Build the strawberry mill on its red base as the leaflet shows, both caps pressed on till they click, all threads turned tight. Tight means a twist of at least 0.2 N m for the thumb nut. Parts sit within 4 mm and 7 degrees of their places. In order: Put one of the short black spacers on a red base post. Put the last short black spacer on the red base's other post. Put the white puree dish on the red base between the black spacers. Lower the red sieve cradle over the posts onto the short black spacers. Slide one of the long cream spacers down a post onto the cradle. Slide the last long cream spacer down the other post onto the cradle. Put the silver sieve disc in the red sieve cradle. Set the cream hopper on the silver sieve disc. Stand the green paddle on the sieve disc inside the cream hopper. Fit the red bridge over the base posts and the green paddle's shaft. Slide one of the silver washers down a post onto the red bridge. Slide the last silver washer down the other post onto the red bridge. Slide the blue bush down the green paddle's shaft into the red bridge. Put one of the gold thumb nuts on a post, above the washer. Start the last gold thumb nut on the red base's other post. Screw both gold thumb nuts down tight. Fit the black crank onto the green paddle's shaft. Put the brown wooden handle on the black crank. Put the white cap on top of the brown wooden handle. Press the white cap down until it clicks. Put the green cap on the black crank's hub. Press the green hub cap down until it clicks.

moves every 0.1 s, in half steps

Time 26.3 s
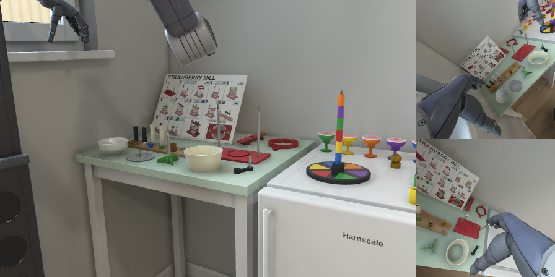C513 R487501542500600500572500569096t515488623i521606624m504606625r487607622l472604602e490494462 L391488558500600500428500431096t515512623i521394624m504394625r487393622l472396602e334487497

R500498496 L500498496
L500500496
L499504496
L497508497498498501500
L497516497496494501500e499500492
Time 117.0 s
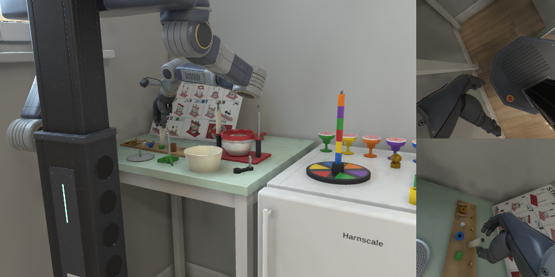C513 R453569610500600499455500589033t515522625i524571625m506570625r490540566l479539559e531525546 L396660541477574437474433430096t515512623i521394624m504394625r487393622l472396602e377553502

R501526499
R500522497e499506496
R500514497e501500499
hold
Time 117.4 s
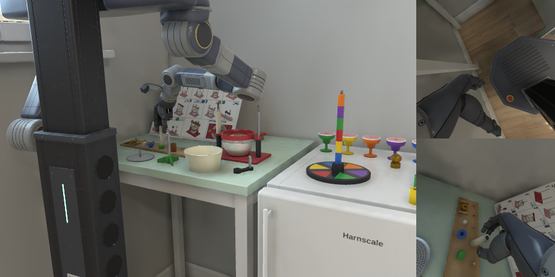C513 R453574610500600499455500589033t515522625i524571625m506570625r490540566l479539559e531527545 L396660541477574437474433430096t515512623i521394624m504394625r487393622l472396602e377553502

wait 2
Rt500505500i500496500m500496500
Rt500506500i500495500m500495500
Rt500506500i500495500m500495500
Rt500505500i500495500m500495500
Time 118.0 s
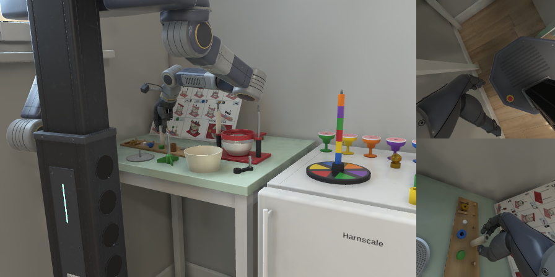C513 R453573610500600500455500589023t515528625i524566625m506566625r490540566l479539559e531527545 L396660541477574437474433430096t515512623i521394624m504394625r487393622l472396602e377553502

Rt500505500i500495500m500495500
Rt500505500i500494500m500495500
Rt500505500i500494500m500495500
Rt500505500i500494500m500495500
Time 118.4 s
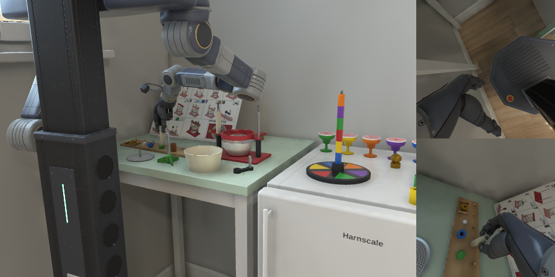C513 R453573610500600500455500589012t515533625i524560626m506560625r490540566l479539559e531527545 L396660541477574437474433430096t515512623i521394624m504394625r487393622l472396602e377553502

Rt500500499i499499500m500497500
Rt500509497i499496498m500497498
Rt501517494i498493497m500494496r500500497l500500497
Rt502523491i498490496m499491495
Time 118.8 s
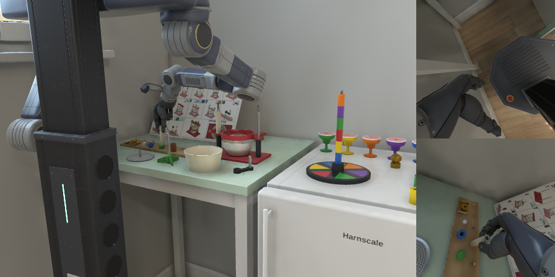C513 R453573610500600500455500589009t515534624i524558625m506558625r490540565l479539559e531527545 L396660541477574437474433430096t515512623i521394624m504394625r487393622l472396602e377553502

R500496497t502521492i498490496r500500497l501500497
R500488497r500500497l501501498
R499476499i498489496l501501498
R500460497r500500497l500500498
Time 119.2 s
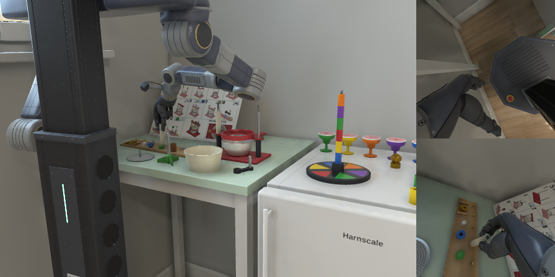C513 R453571610500600500455500589008t515536624i524558625m505558625r490540561l479540555e531526545 L396660541477574437474433430096t515512623i521394624m504394625r487393622l472396602e377553502

R504448493r500501497l500500498
R520438475
R537430455r500501498l500501498e540472478
R549434441e551472464
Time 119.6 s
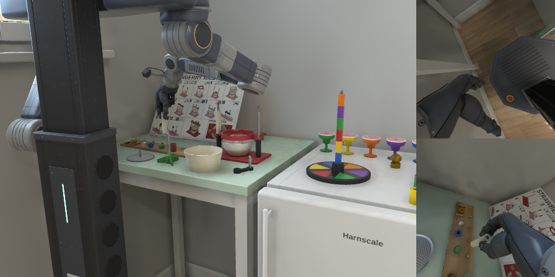C513 R456560607500600500455500589007t515536624i524558625m505558625r490541558l479540553e537521544 L396660541477574437474433431096t515512623i521394624m504394625r487393622l472396602e377553502

R556442431e553480451
R560450427r500501499l500501499e554484438
R560454427
R564456428
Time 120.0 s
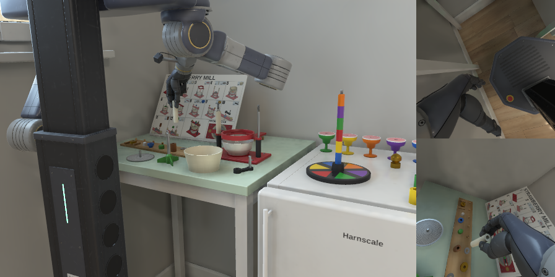C513 R470546590499600500455500589007t515536624i524558625m505558625r490542557l478542551e548517530 L397660541477574437474433430096t515512623i521394624m504394625r487393622l472396602e377553502

R567458431t502519493r499501499
R570458434
R573456440e532486407
R578456445e525486403
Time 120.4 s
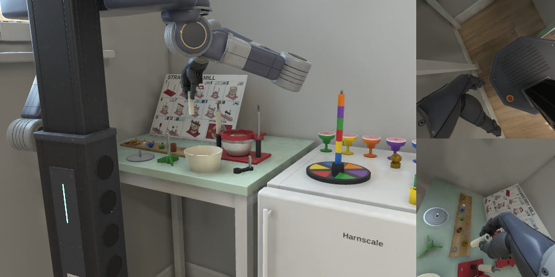C513 R486537576499600500455499589007t515536624i524558625m505558625r490542556l478542551e556516510 L397660541477574437474433430096t515512623i521394624m504394625r487393622l472396602e377553502

R582456453
R584456460
R587456465
R589456471
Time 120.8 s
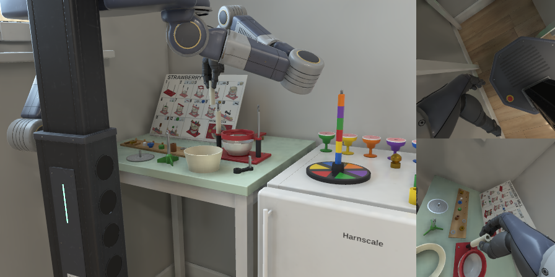C513 R505527567499600500455500589007t515536624i524558625m505558625r489542556l478542551e558515491 L397660541477574437474433430096t515512623i521394624m504394625r487393622l472396602e377553502

R592458477e499488448
R594460478e499484456
R594464478e497486466
R592474479e496492473
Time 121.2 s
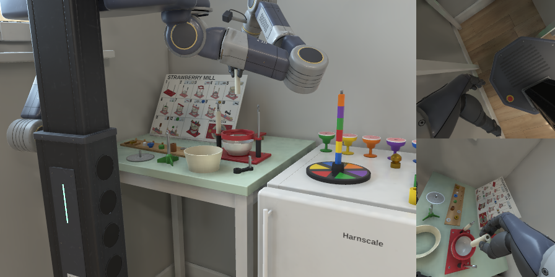C513 R526518562499600500455500589007t515536624i524558625m505558625r489542556l478542551e557513481 L397660541477574437474433430096t515512623i521394624m504394625r487393622l472396602e377554502

R584486482e496494479
R558508488499502499500
R533528493
R511530497
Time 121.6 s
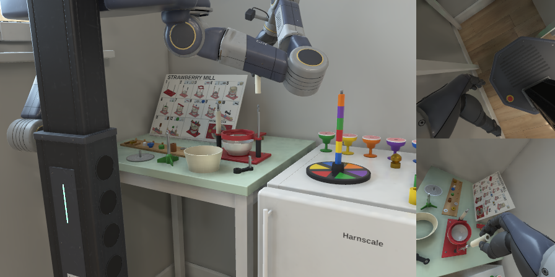C513 R539519559499600499455500590007t515536624i524558625m505558625r489542556l478542551e556515477 L397660541476574437474433430096t515512623i521394624m504394625r487393622l472396602e377554502

R501520499
R496510499
hold
hold
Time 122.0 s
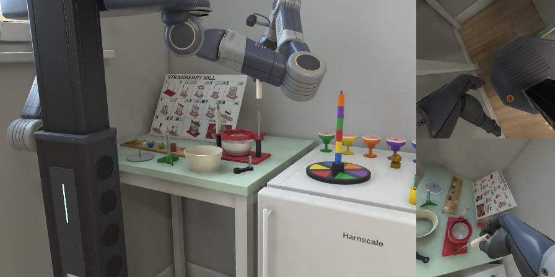C513 R540523559500600499456501590007t515536624i524558625m505558625r489542556l478542551e555517476 L397660541476574437474433430096t515512623i521394624m504394625r487393622l472396602e377554502

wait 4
R494498500
hold
hold
hold
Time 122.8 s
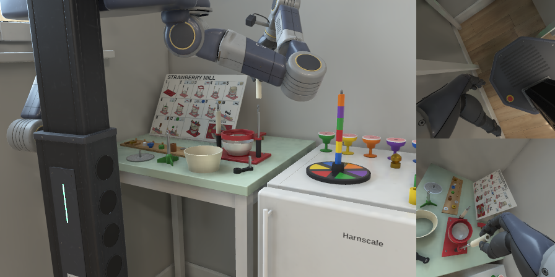C513 R540523559500600499456501590007t515536624i524558625m505558625r489542556l478542551e555517476 L397660541476574437474433430096t515512623i521394624m504394625r487393622l472396602e377554502

R497510497504498501500
R496520499507498504500
R496522499506500503500
R496520499
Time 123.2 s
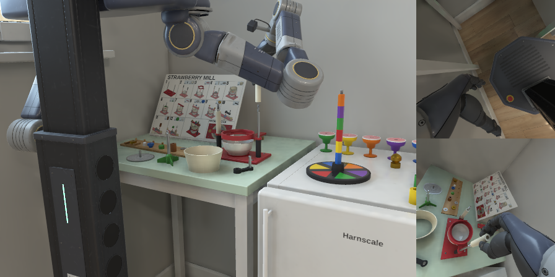C513 R540527559498600503455497589007t515536624i524558625m505558625r489542556l478542551e552522475 L397660541476574437474433430096t515512623i521394624m504394625r487393622l472396602e377554502

R496518499
R499518499
R499528499
R496540499e482524487
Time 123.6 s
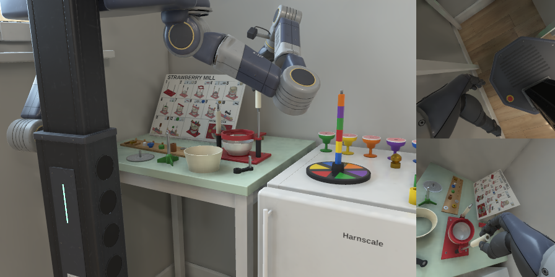C513 R540532559498600503455496589007t515536624i524558625m505558625r489542556l478542551e550526474 L397660541477574437474433430096t515512623i521394624m504394625r487393622l472396602e377554502

R496550499i497488495m500490495e477528486
R499558499
R497560500
R496558499
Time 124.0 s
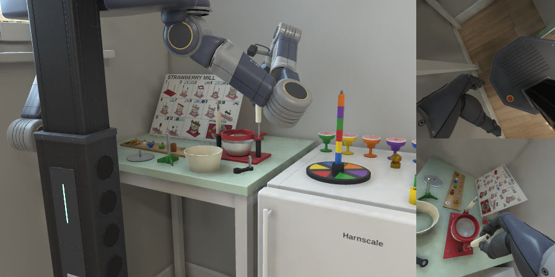C513 R540543559498600503455496589008t515536624i523558625m505558625r489542556l478542551e544533471 L397660541477574437474433430096t515512623i521394624m504394625r487393622l472396602e377553502

R496552499
R496544499
R496532499
R496520499e492506494
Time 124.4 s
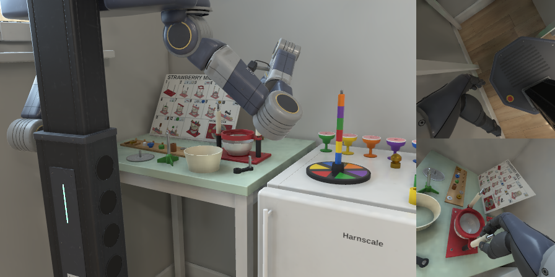C513 R540554559498600503455496589008t515535624i523558625m505558625r489542556l478542551e539539470 L397660541476574437474433430096t515512623i521394624m504394625r487393622l472396602e377553502

hold
R497500497
hold
hold
Rt502515495i499492497m500493497
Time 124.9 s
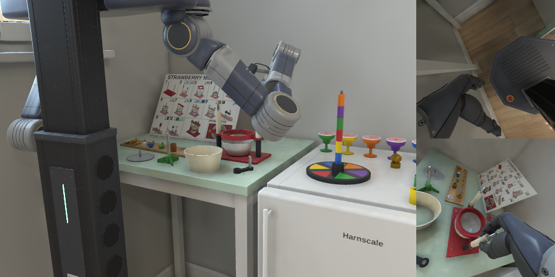C513 R540556559498600503455496589008t514535624i523558625m505558625r489542556l478542551e538539469 L397660541476574437474433430096t515512623i521394624m504394625r487393622l472396602e377553502

Rt501505499i500497499m500497499
R497498500t500499500i500501500m500501500
Rt500498500i499502500m500502500
Rt500497500i499503500m500503500
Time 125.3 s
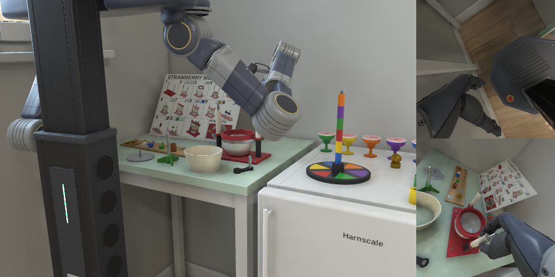C513 R540556559498600503455496589012t514533624i524560625m505560625r489542556l478542551e538539469 L397660541476574437474433430096t515512623i521394624m504394625r487393622l472396602e377553502

Rt500496500i500504500m500504500
Rt501490500i500511500m500511500r500500503l501498502
Ri500509500m501509500r500499504l500499503
Ri500506500r500498507l501498506
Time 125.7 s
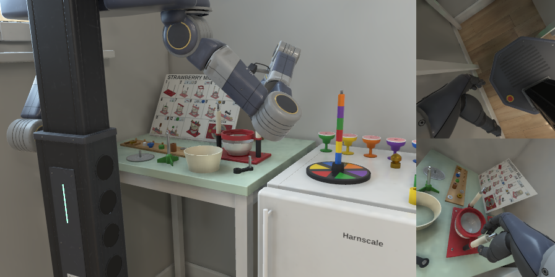C513 R540556559498600503455496589026t515527624i523567625m505568625r490542558l478541552e538539469 L397660541477574437474433430096t515512623i521394624m504394625r487393622l472396602e377553502

Rr500500504
Rr500501503l500500503
Rr500500502l500500502
R499496499r500500502
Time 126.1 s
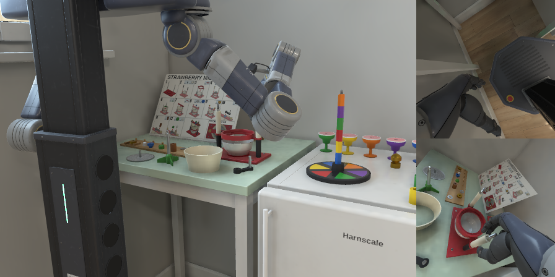C513 R540556559498600503455496589033t515523624i523570625m506571625r490542564l478540558e538539469 L397660541477574437474433430096t515512623i521394624m504394625r487393622l472396602e377553502

R499484499
R497470497r500499501l501500501
R497462497
R499464499r500499501
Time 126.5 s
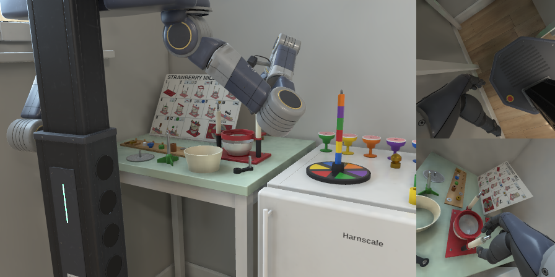C513 R540550559498600503455496589033t515523624i523570625m506571625r490540565l479539559e541537470 L397660541477574437474433430096t515512623i521394624m504394625r487393622l472396602e377553502

R497478500
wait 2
R499500499
Ri500501500
Rt500497501i500506502m500496498
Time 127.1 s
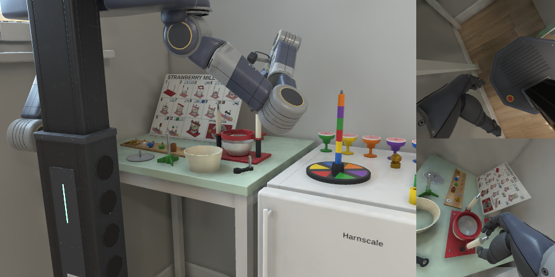C513 R540548559498600503455496589034t515522624i523571625m506571625r490540566l479539559e542535470 L397660541477574437474433430096t515512623i521394624m504394625r487393622l472396602e377553502

Rt500486502i498517502m499483487
Rt500474501i494527500m499474469
Rt500472498i493526497m500478460
Rt500479496i494518496m501490465
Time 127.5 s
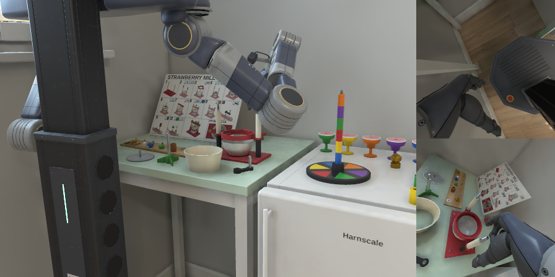C513 R540548559498600503455496589058t515499626i518598626m505545594r490540566l479539559e542535470 L397660541476574437474433430096t515512623i521394624m504394625r487393622l472396602e377553502

Rt500489497m501498484
Rm500499494
Rm500500497
hold
Rm500501498
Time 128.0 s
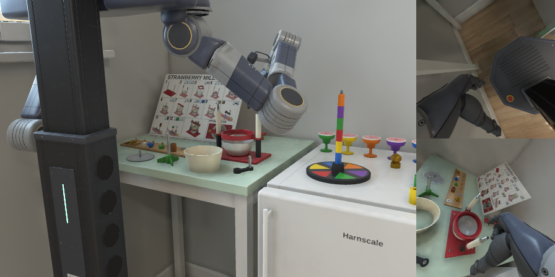C513 R540548559498600503455496589072t515488623i515606623m506543575r490540566l479539559e542535470 L397660541476574437474433430096t515512623i521394624m504394625r487393622l472396602e377553502

hold
hold
R494494500t500502501i500498501
R480476503t501515502i500484502
R460460505t501517500i500482499
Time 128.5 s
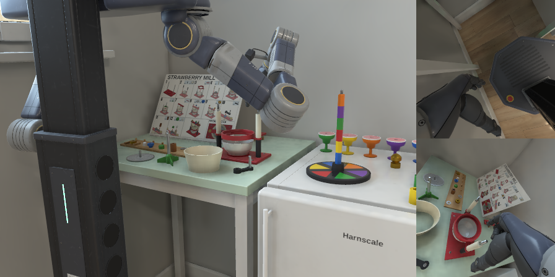C513 R537545559498600503455496589058t515496625i515595626m506544574r490540566l479539559e543535471 L397660541476574437474433430096t515512623i521394624m504394625r487393622l472396602e377553502

R432468508t500513498i500487496e514488511
R408486512t500508493i500489485e507498516
R398498516501500501500t500510487i501489485e501510524
R395506516t500510485i501490488e501514530
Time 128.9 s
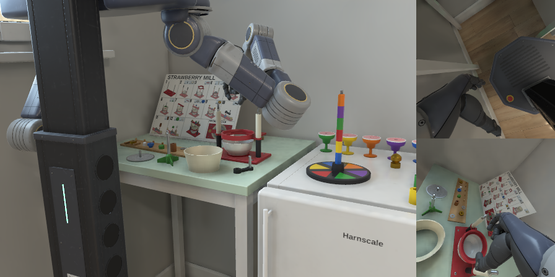C513 R520542562498600503455496589037t516510618i516579612m506544574r490540566l479539559e545534475 L397660541476574437474433430096t515512623i521394624m504394625r487393622l472396602e377553502

R397510515t501511489i501490496e504512538
R399512515503500500500t501511494i501491499e504512547
R399514515t501510498i501495500e502512557
R399516515t501509500i501495500e501512569
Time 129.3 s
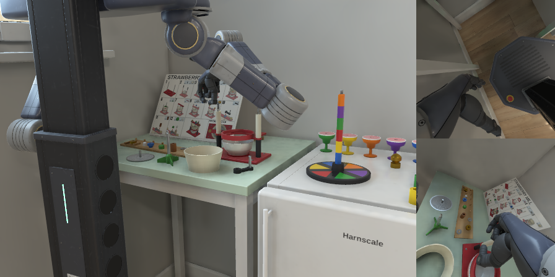C513 R498545565498600504455495589018t517523606i517569608m506544574r490540566l479539559e546536486 L397660541476574437474433430096t515512623i521394624m504394625r487393622l472396602e377554502

R398516516t500500499i501496498m500500499r500500499e498510581
R398514516501500501500t500496500i500497500m501500500r501500500
R398514513t501500500m501500500r500500501
R398516513501500501500t500503500m500500501r500500501
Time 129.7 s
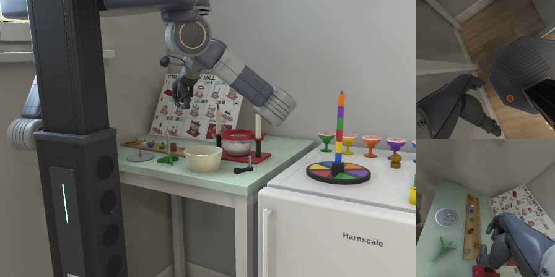C513 R473549569497600505455495589015t517525607i517565608m507543574r490540566l479539559e544539506 L397660541476574437474433430096t515512623i521394624m504394625r487393622l472396602e377553502

R399520515t500504500m499500500
R401526513t500504498i501495498m499500499r500500499
R404534513t501510496i502489495m500500497r500500497l500500497
R408542512501500501500t500501500i500498500m501500500r500500499l500499500e444516558
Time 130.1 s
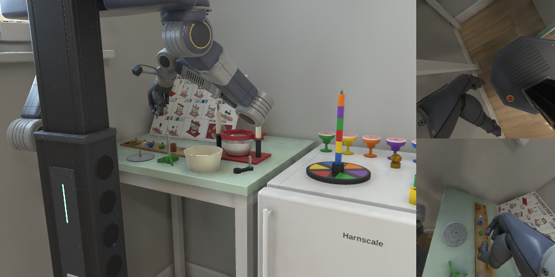C513 R451556573497600505455495589003t518533604i519558605m506543572r490540564l479539558e533542526 L397660541477574437474433430096t515512623i521394624m504394625r487393622l472396602e377553502

R418554511t500498502i499505502m500500501r500500501l500500501e450518535
R429566508503500500500e457524514
R449576505e472526491
R469578503i500501500e489524477
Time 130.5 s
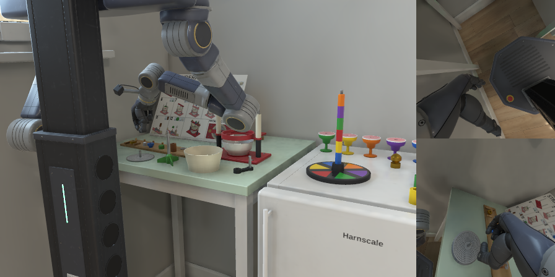C513 R438569575498600505455494589010t518529606i518565608m506543574r490540566l479539560e523547531 L396660541477574437474433430096t515512623i521394624m504394625r487393622l472396602e377553502

R487564501501500501500
R497548497
R500532497
R501518499
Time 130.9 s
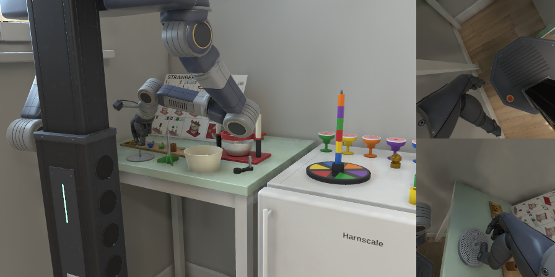C513 R436581575497600506455493589010t518529607i518565608m506543574r490540566l479539560e523550526 L397660541477574437474433430096t515512623i521394624m504394625r487393622l472396602e377553502

R501508499
hold
R499500499
R499500499
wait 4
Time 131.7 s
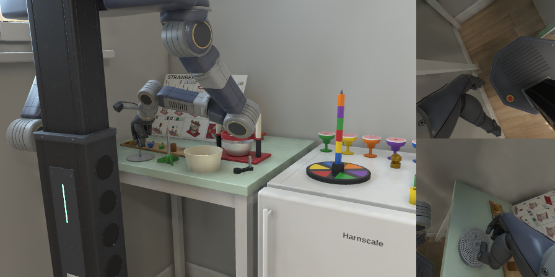C513 R436582575497600506455493589010t518529607i518565608m506543574r490540566l479539560e523550525 L396660541477574437474433430096t515512623i521394624m504394625r487393622l472396602e377553502

R503500497
hold
hold
hold
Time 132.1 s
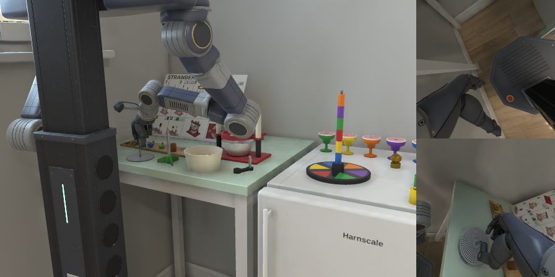C513 R437582575497600506455493589010t518529607i518565608m506543574r490540566l479539560e524550525 L397660541477574437474433430096t515512623i521394624m504394625r487393622l472396602e377553502

R501510499
R504522499
R504526499
R501526499
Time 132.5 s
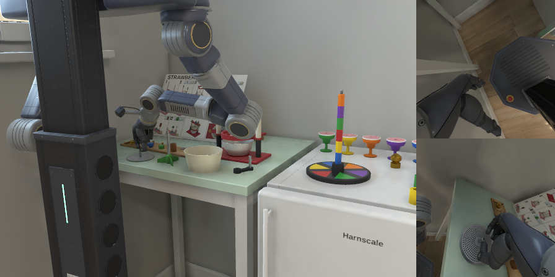C513 R437586575497600506455493589010t518529607i518565608m506543574r490540566l479539560e524550523 L396660541477574437474433430096t515512623i521394624m504394625r487393622l472396602e377553502

R500524500
R500520500
R499512499
hold
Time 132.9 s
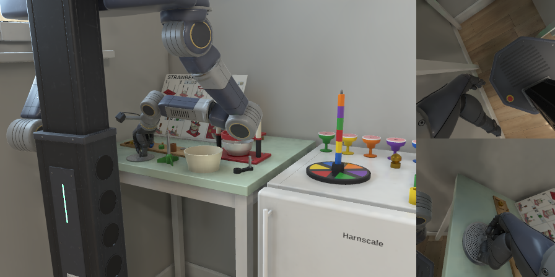C513 R437590575497600506455493589010t518529607i518565608m506543574r490540566l479539560e524551521 L396660541477574437474433430096t515512623i521394624m504394625r487393622l472396602e377553502

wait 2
Rt500505500i500495500
hold
Ri501495500
Rt500502500i501495500
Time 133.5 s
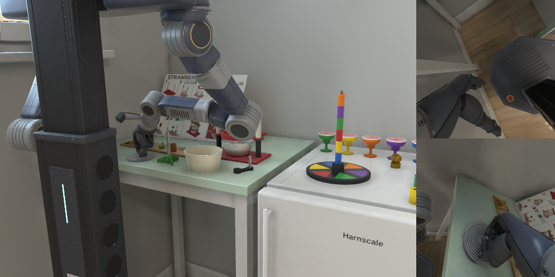C513 R437590575497600506455493589004t518533607i518561608m506543574r490540566l479539560e524551521 L396660541477574437474433430096t515512623i521394624m504394625r487393622l472396602e377553502

Ri501495500
Rt500501500i500495500
Rt500502500i500495500
Rt500503500i500495500
